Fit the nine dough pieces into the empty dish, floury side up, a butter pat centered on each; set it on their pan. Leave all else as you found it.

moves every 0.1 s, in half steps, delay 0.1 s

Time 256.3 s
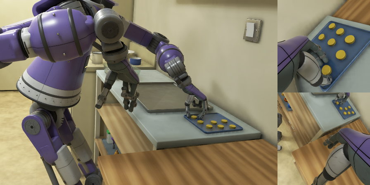C517 R489567434483597480563526573096t515488623i523606624m506606625r490540566e414532417 L567607532499600500400499497031t515477625i524431625m506431625r490460566e525543604

hold
Lt501493499i500505500m500505500
Lt501492499i500505500m500505500
Li500505500m500505500
Lt500495500i500505500m500505500
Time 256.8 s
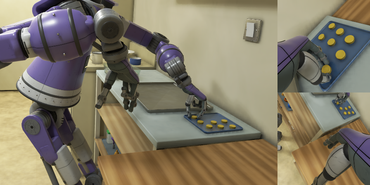C517 R489567434483597480563526573096t515488623i523606624m506606625r490540566e414532416 L567607532499600500400499497018t515471625i524438626m506438625r490460566e525543605

L499498502t500497499i499501499m500501499
L497472501t500493498i499502499m500502499r500500498e507480504
L500438504t501492497m500502498r500500497e510464511
L496410523t501492498i499504499m500504499e505452531
L490408548500502500500i499505499r500500497e495450555
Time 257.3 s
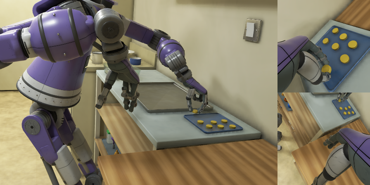C517 R489567434483597480563526573096t515488623i523606624m506606625r490540566e414532416 L566595534500600500400500497017t515470624i524438625m506438625r490460563e526537608

L484442588500506500500r500500497e470462589
L477482619502506501500e443476615
L472498635502506501500r500500497e422478621
L470502631500506500500e409476613
L467502632499506502500e394472607
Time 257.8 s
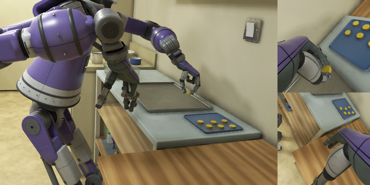C517 R489567434483597480563526573096t515488623i523606624m506606625r490540566e414532417 L561588561500600500400500502016t515470624i524439626m506439626r490460560e516530630

L465502633499506502500t500492498r500499499e384468596
L461502631500506500500e375466584
L457502626500506500500e376464563
L452500627502506501500r500499499
L445502623502506501500
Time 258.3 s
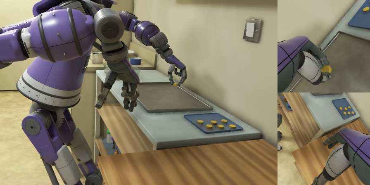C517 R489567434483597480563526573096t515488623i523606624m506606625r490540566e414532417 L549588599500600500400500508016t515470624i524439626m506439626r490459558e477520657

L440502623500506500500
L434502621499506502500
L430502617500506500500
L425502613500506500500e396448487
L424502604499506502500e418446481
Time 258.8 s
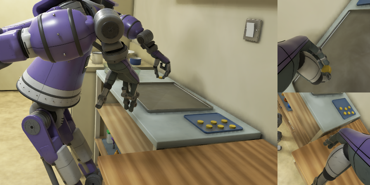C517 R489567434483597480563526573096t515488623i523606624m506606625r490540566e414532417 L530589631500600500401500514016t515470624i524439626m506439626r490458557e444506658

L428502592499506502500e442444479
L429500590502506501500e442462479
L431500584503506499500e431500479
L424500583500506500500e419532475
L412502587500506500500e414550469
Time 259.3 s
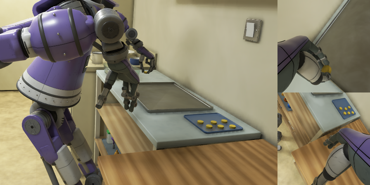C517 R489567434483597480563526573096t515488623i523606624m506606625r490540566e414532416 L511589656500600500402500518016t515470624i524439626m506439626r490458557e425502652

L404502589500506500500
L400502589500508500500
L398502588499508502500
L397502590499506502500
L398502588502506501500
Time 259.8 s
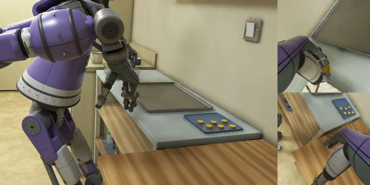C517 R489567434483597480563526573096t515488623i523606624m506606625r490540566e414532417 L483589680500600499403501524016t515470624i524439626m506439626r490458557e409515644

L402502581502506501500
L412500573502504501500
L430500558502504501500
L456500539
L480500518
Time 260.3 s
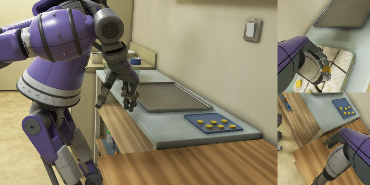C517 R489567434483597480563526573096t515488623i523606624m506606625r490540566e414532417 L463589697501600500404501528016t515470624i524439625m506439626r490458557e410521644

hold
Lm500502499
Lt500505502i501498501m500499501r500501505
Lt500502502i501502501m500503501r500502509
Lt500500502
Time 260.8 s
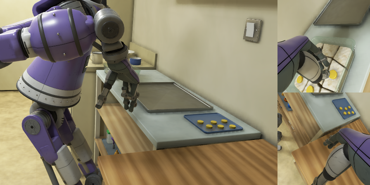C517 R489567434483597480563526573096t515488623i523606624m506606625r490540566e414532416 L462589697500600500404500528009t515466624i524442625m506442625r490459562e410521644

Lt500496500i500505500m500505500
Lt500495500i500506500m500505500
L499508502t500495500m500504500
L497524505t500496500
L497534505
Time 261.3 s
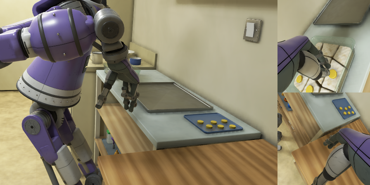C517 R489567434483597480563526573096t515488623i523606624m506606625r490540566e414532416 L462592698500600500404500528000t515460625i524449626m506449625r490460566e411522645

L499536502t500495498i499503499m500503499r500500499
L500530500t500493497i499504498m500504498r500500497
L500524500
L500516500i499503499r500500497
Lr500500497
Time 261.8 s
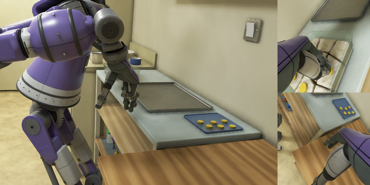C517 R489567434483597480563526573096t515488623i523606624m506606625r490540566e414532416 L462597698501600500404501528000t515459624i524450625m506450625r490460563e412526645

Lr500500497
Lr500500497
Lr500499497
L499502502
L499480502
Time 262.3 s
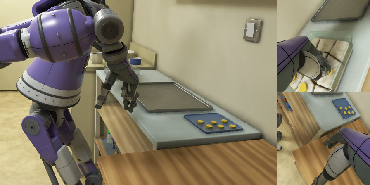C517 R489567434483597480563526573096t515488623i523606624m506606625r490540566e414532416 L462597698500600500404500528000t515459624i524451625m506450625r490459558e412526645

L499460502r500499499
L498454499500500500500
L499470497
L501488498e501486503
hold
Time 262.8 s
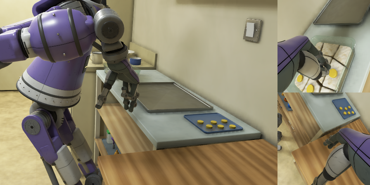C517 R489567434483597480563526573096t515488623i523606624m506606625r490540566e414532416 L462589698500600500404500528000t515459624i524451625m506450625r490458557e410521645

hold
hold
L520500479t501496499i500501499m500500499
L544500459t500505500i501492500m500492500r500501503
L565498439500498500500t500514501i501485501m501484501r500501505
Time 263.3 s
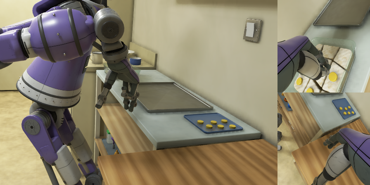C517 R489567434483597480563526573096t515488623i523606624m506606625r490540566e414532416 L466589694500600500404500528000t515459623i524449625m506448624r490458558e409519644

L580498422500496500500t500518501i500482501m500483501r500501506
L589498411500496500500i499486500m500487500r500501506
L591500410
L591500410498496499500
L590500409i500499500
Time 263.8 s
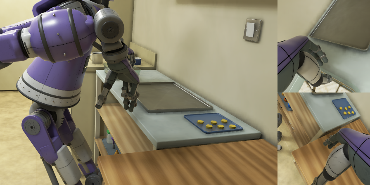C517 R489567434483596480563526573096t515488623i523606624m506606625r490540566e414532416 L490589671499600500403499524031t515477624i523430625m507430625r490460566e410512644

L589498406500496500500
L586498407
L580498413501498498500
L575500419499496497500
L569500420498496499500
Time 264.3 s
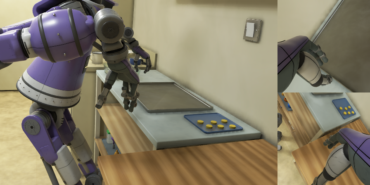C517 R489567434483596480563526573096t515488623i523606624m506606625r490540566e414532416 L512588647499600501402499522032t515477624i523430625m507430625r490460566e429498653

L564500422
L561500422498498499500
L565498420498496499500
L575498407500494500500
L578498402501494498500
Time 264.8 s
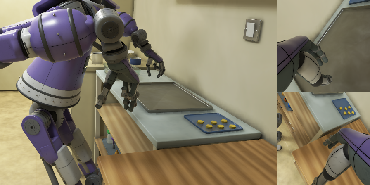C517 R489567434483597480563526573096t515488623i523606624m506606625r490540566e414532416 L528588627499600500402499520032t515477624i523430625m507430625r490460566e442502658

L578498398
L574498393500496500500
L570498391500496500500
L567498393501496498500
L564498389501496498500e626540457
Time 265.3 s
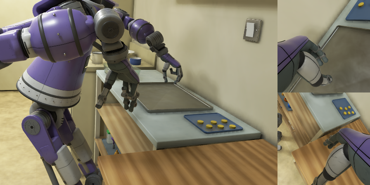C517 R489567434483596480563526573096t515488623i523606624m506606625r490540566e414532416 L550588596500600500401499516032t515477624i523430625m507430625r490460566e479521656

L564500387498496499500
L561498387
L556500387500496500500
L555498386e601524409
L554498383501498498500e591518403
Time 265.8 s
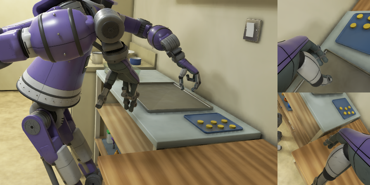C517 R489567434483596480563526573096t515488623i523606624m506606625r490540566e414532416 L566588565499600500401499512032t515477624i523430625m507430625r490460566e510530636

L554498383501496498500e582516395
L553500380e572516387
L549502383498496499500e558512388
L545518390e544518389
L541540401501498498500e529524394
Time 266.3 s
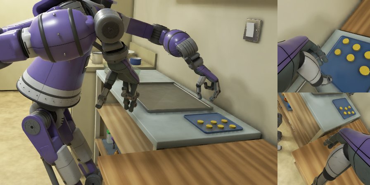C517 R489567434483596480563526573096t515488623i523606624m506606625r490540566e414532416 L580589533499600500400499509032t515477624i523430625m507430625r490460566e528534606

L531548425501498498500e515526413
L519544449e506524440
L510528476e500514472
L502514492498500499500
hold
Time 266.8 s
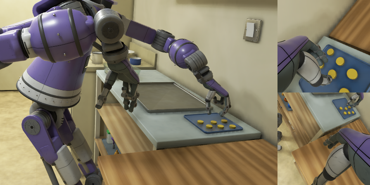C517 R489567434483596480563526573096t515488623i523606624m506606625r490540566e414532416 L585598521500600501400500508032t515477624i523430625m507430625r490460566e530538592

hold
hold
L501516503
L501532505
L501536505
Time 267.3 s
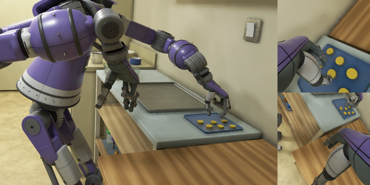C517 R489567434483597480563526573096t515488623i523606624m506606625r490540566e414532416 L585601521500600500400500508032t515477624i523430625m507430625r490460566e529540592

L501532503
L500526500
L501518498500500500500
L500512500
hold
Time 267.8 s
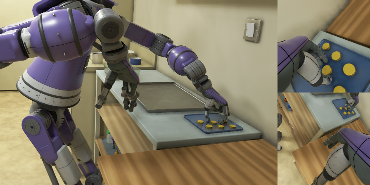C517 R489567434483597480563526573096t515488623i523606624m506606625r490540566e414532417 L585607521500600500400500508032t515477624i523430625m507430625r490460566e529543591

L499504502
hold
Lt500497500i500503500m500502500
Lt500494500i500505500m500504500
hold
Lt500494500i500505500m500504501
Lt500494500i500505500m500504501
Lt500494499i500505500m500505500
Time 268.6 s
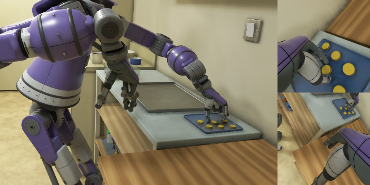C517 R489567434483597480563526573096t515488623i523606624m506606625r490540566e414532417 L585607521499600500400499508023t515474625i524436625m507435625r490460566e529543591

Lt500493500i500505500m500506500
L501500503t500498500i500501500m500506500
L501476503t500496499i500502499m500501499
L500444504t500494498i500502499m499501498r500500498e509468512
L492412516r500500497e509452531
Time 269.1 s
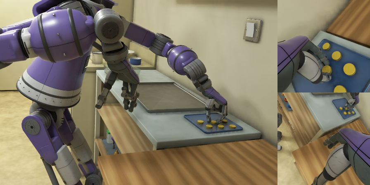C517 R489567434483596480563526573096t515488623i523606624m506606625r490540566e414532416 L585605522499600500400499508018t515472625i524439626m507439626r490460566e529542591

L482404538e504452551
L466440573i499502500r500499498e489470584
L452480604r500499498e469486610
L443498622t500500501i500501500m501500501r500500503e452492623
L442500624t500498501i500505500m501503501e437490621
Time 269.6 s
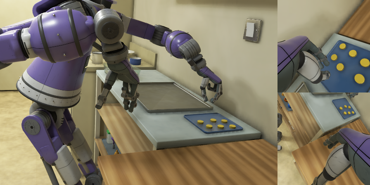C517 R489567434483597480563526573096t515488623i523606624m506606625r490540566e414532417 L577588540500600500400500508010t515466624i523441625m506440624r490459562e524533616

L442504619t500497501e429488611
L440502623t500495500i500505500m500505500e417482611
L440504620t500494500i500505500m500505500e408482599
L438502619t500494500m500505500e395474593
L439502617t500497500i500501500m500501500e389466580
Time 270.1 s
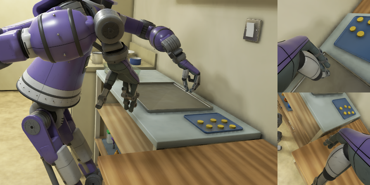C517 R489567434483597480563526573096t515488623i523606624m506606625r490540566e414532417 L562588569500600500400500508001t515462625i524447626m507445625r490460566e506529640

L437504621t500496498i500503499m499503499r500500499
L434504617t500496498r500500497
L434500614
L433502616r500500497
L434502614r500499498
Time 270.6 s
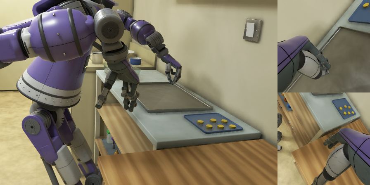C517 R489567434483597480563526573096t515488623i523606624m506606625r490540566e414532417 L543588604500600500400500508000t515458624i524449625m506448625r490460563e466516659

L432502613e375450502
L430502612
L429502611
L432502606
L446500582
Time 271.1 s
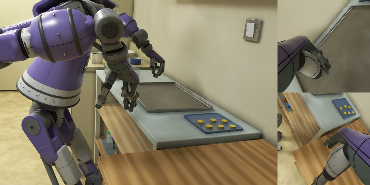C517 R489567434483597480563526573096t515488623i523606624m506606625r490540566e414532417 L524589634500600500400500508000t515458624i524449625m506448625r490459562e438500656

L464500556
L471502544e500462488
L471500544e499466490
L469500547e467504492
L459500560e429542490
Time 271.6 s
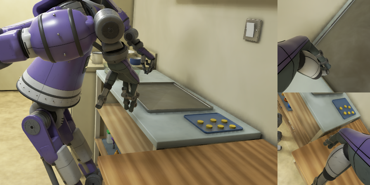C517 R489567434483597480563526573096t515488623i523606624m506606625r490540566e414532417 L514588649500600500400500507000t515458624i524449625m506448625r490459562e434491653

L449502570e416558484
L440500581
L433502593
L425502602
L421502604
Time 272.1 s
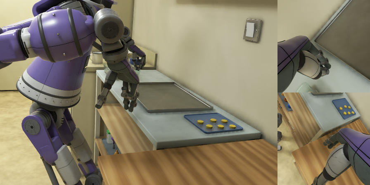C517 R489567434483597480563526573096t515488623i523606624m506606625r490540566e414532417 L501589668500600500400500507000t515458624i524449625m506448625r490459562e417505649

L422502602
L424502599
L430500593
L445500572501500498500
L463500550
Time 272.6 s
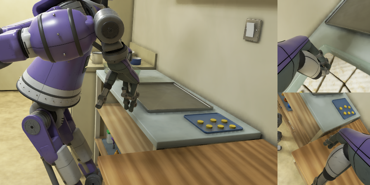C517 R489567434483597480563526573096t515488623i523606624m506606625r490540566e414532417 L480589695500600499400500507000t515458624i524449625m506448625r490459562e413518647

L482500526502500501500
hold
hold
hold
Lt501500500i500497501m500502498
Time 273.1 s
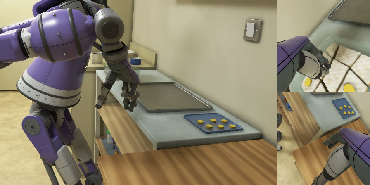C517 R489567434483597480563526573096t515488623i523606624m506606625r490540566e414532416 L475589702500600500400500508000t515458624i524449625m506448625r490459562e415520648

Lt500514503i502484504m499509490
Lt500527504i497463503m499514471r500501502
Lt500539501i494457499m501508458r500501503
Lt501539497i491465495m501500466r500501504
Lt500529495i494479495
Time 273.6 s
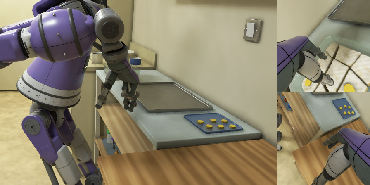C517 R489567434483597480563526573096t515488623i523606624m506606625r490540566e414532416 L475589702500600500400500508048t515496627i519407628m506460582r490460564e415520648

Li496487496m500498495
Lm500498497
Lm500498497
hold
L501500498t500495501i500501500
L515500483t500488502i500506502
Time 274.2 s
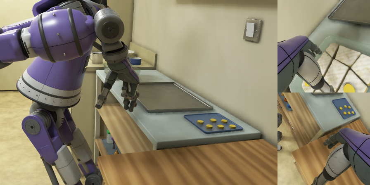C517 R489567434483597480563526573096t515488623i523606624m506606625r490540566e414532416 L475589702500600500400500508072t515512623i515394624m506456575r490460566e414520648

L533500461t500485501i499511502
L554498434500502500500t500487496i500515498
L569498416t500490491
L579498403500502500500t501489484i500509491
L581500400t501491486i501510484
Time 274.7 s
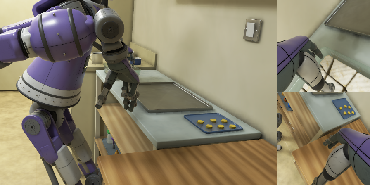C517 R489567434483596480563526573096t515488623i523606624m506606625r490540566e414532416 L486589689500600500400500508044t515493621i515411623m506456575r490460566e412516647

L583500396t501489491i501511486e534448518
L583498396500502500500t500496497i501510492e556438524
L577498399t500497499i500503498
L571500405498502499500t500498500i500501500
L566500409498502499500t500498499i500501499m500500498r500500499e591442520
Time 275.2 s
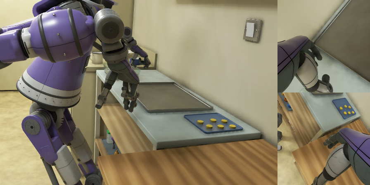C517 R489567434483596480563526573096t515488623i523606624m506606625r490540566e414532416 L510589659499600501400499510025t516481607i516426608m506456575r490460566e429497653

L554500418498502499500t500498500i500502500m500500499r499500500e568474515
L549500422t500500499i500502499m500500499r500500499e533520515
L550498425498500499500t500502500i500500501m500500501r500500501
L557500413t500501500i500501500
L565498396500502500500t500499500i500502500m500500499r500500499
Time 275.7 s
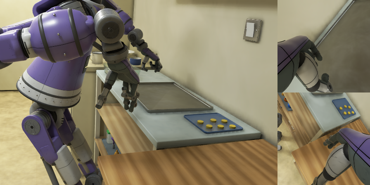C517 R489567434483596480563526573096t515488623i523606624m506606625r490540566e414532416 L523589639500600500401500512023t516480606i517427607m506456574r490460565e439499656

L568498387t500501500i500501500m501500500r500499500
L566498386t500499500m500500501
L561498383t500499500m500500501r500500501
L558498381500502500500
L554498383
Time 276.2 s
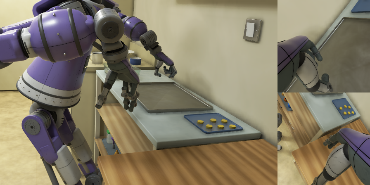C517 R489567434483596480563526573096t515488623i523606624m506606625r490540566e414532416 L542588606499600500401499513021t516479606i517428608m506456575r490459566e470517659

L552498379501502498500
L550498378501502498500e627538448
L545500378500502500500e622532433
L544498377e613534421
L541500373500504500500e606534410
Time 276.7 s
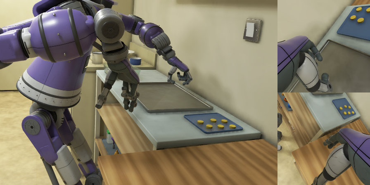C517 R489567434483596480563526573096t515488623i523606624m506606625r490540566e414532416 L554588577500600500401500514021t516478606i517428608m506456575r490460566e497526647

L540500372e596528402
L537498373e586522395
L534498373498502499500e573518390
L533510375e559520386
L531534390499502497500e540526395
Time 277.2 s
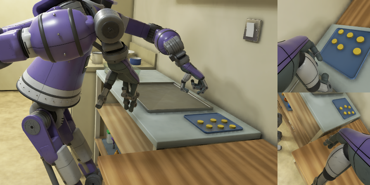C517 R489567434483596480563526573096t515488623i523606624m506606625r490540566e414532416 L566588539499600500401499517021t516478606i517428608m506456575r490460566e525534614

L524556405
L516556435
L509542461498502499500
L503524483
hold
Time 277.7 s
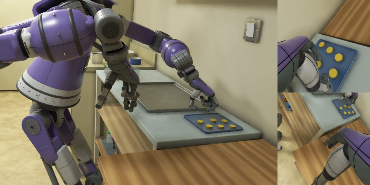C517 R489567434483596480563526573096t515488623i523606624m506606625r490540566e414532416 L571600519500600500402500518021t516479606i517428608m506456575r490460566e528541597

hold
hold
hold
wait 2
L501506503500506500500
L501514503500514500500
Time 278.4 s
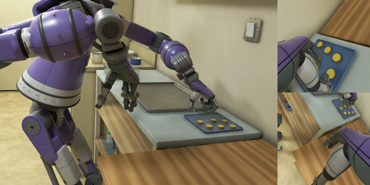C517 R489567434483597480563526573096t515488623i523606624m506606625r490540566e414532417 L571600519500600500402500519021t516479606i517428608m506456575r490460566e528542598

L501518503500518500500
L501518503500520500500
L501516503500518500500
L501516503500516500500
L501526503500510500500
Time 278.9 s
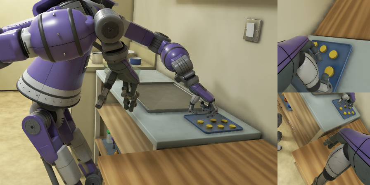C517 R489567434483597480563526573096t515488623i523606624m506606625r490540566e414532417 L571604520500600500406500533021t516479606i517428608m506456575r490460566e527542600

L500532500500504500500e498508496
L500530500
L500522500
hold
L500504500
